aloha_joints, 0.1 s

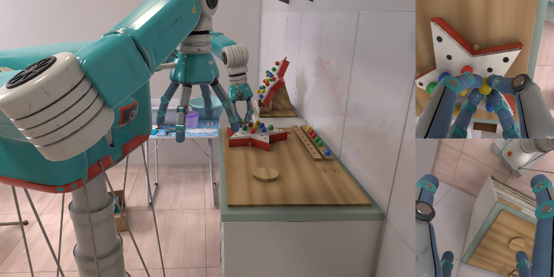R joints 87 46 -47 106 103 -113 -7, 394 -145 247, 0 0 -100, 1 100 0, 126, tips 0 -73 123, 72 0 123, 0 72 123, -72 0 123. L joints 61 91 -59 130 -93 80 -64, 367 363 93, 13 4 -99, -49 -86 -10, 11, tips 0 13 122, 12 0 123, 0 -12 123, -12 0 123. Torso joints 486. Base. Camera 603 -685 436, -31 88 -36, 95 32 -2
[1.070, 1.582, -1.038, 2.274, -1.616, 1.398, -1.121, 0.09, 0.000, 0.013, 0.122, 0.012, 0.000, 0.123, 0.000, -0.012, 0.123, -0.012, 0.000, 0.123, 1.518, 0.799, -0.821, 1.858, 1.798, -1.977, -0.130, 1.00, 0.000, -0.073, 0.123, 0.072, 0.000, 0.123, 0.000, 0.072, 0.123, -0.072, 0.000, 0.123, 0.486, 0.000, 0.000, 0.000]

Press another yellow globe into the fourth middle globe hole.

[1.068, 1.578, -1.040, 2.280, -1.619, 1.395, -1.113, 0.00, 0.000, 0.001, 0.116, -0.007, 0.000, 0.111, 0.000, 0.007, 0.111, 0.007, 0.000, 0.111, 1.517, 0.799, -0.821, 1.858, 1.797, -1.977, -0.130, 1.00, 0.000, -0.073, 0.123, 0.072, 0.000, 0.123, 0.000, 0.072, 0.123, -0.072, 0.000, 0.123, 0.486, 0.000, 0.000, 0.000]
